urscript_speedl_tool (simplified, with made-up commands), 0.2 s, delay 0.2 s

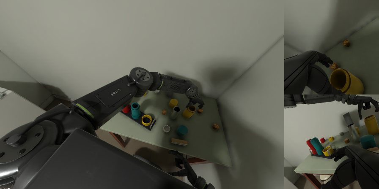R 135 573 26, -92 34 20, 22 0 98, 76, tips 13 -5 105, 20 83 105, 5 84 105, -9 34 55, -18 33 50. L 344 552 330, 0 100 0, -100 0 2, 72, tips 13 3 105, 20 -82 105, 5 -82 105, -8 -34 55, -18 -33 50. Base. Head 23 52. Camera 675, 0 78 62, 100 0 0

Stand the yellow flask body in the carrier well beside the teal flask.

right: speedl(in_tool([0.000, 0.000, 0.000, 0.00, 0.00, 0.00]), a=5)
right: rq_move(14)
right: set_thumb([0.000, 0.000, 0.000])
right: set_index([0.000, 0.000, 0.000])
right: set_middle([0.000, 0.000, 0.000])
right: set_ring([0.000, 0.000, 0.000])
right: set_little([0.000, 0.000, 0.000])
left: speedl(in_tool([0.000, 0.001, 0.048, 0.00, 0.00, 0.00]), a=5)
left: rq_move(62)
left: set_thumb([0.000, -0.007, 0.000])
left: set_index([0.000, 0.014, 0.000])
left: set_middle([0.000, 0.013, 0.000])
left: set_ring([0.000, 0.000, 0.000])
left: set_little([0.000, 0.000, 0.000])
set_base([0.000, 0.000, 0.00])
set_head([0.00, 0.00])
